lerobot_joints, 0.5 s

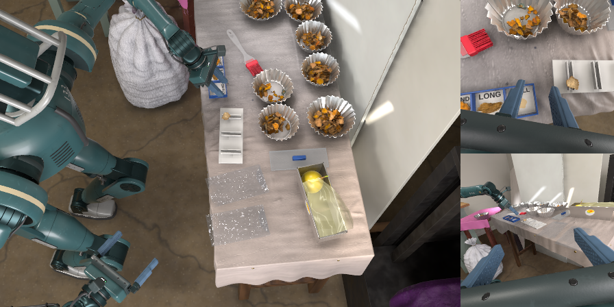R joints -38 51 29 128 -44 50 -82, 340 -237 150, 46 89 -7, 89 -46 7, 110. L joints 39 78 -48 125 -125 63 44, 456 329 62, 55 -4 -84, -8 -100 0, 39. Torso joints 245. Base. Camera 620 -572 1471, -6 43 -90, 99 17 1
{"right_j1.pos": -37.7, "right_j2.pos": 51.3, "right_j3.pos": 28.7, "right_j4.pos": 127.7, "right_j5.pos": -43.7, "right_j6.pos": 49.6, "right_j7.pos": -81.9, "right_grip.pos": 100, "left_j1.pos": 38.7, "left_j2.pos": 77.9, "left_j3.pos": -47.5, "left_j4.pos": 124.8, "left_j5.pos": -125.0, "left_j6.pos": 63.5, "left_j7.pos": 44.3, "left_grip.pos": 35, "t1.pos": 244.9, "forward.pos": 0.0, "left.pos": 0.0, "turn_left.pos": 0.0}

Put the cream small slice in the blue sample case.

{"right_j1.pos": -37.7, "right_j2.pos": 51.3, "right_j3.pos": 28.7, "right_j4.pos": 127.7, "right_j5.pos": -43.7, "right_j6.pos": 49.7, "right_j7.pos": -81.9, "right_grip.pos": 100, "left_j1.pos": 43.4, "left_j2.pos": 55.6, "left_j3.pos": -53.0, "left_j4.pos": 121.7, "left_j5.pos": -142.3, "left_j6.pos": 84.4, "left_j7.pos": 63.4, "left_grip.pos": 35, "t1.pos": 245.0, "forward.pos": -0.1, "left.pos": 0.2, "turn_left.pos": 0.0}
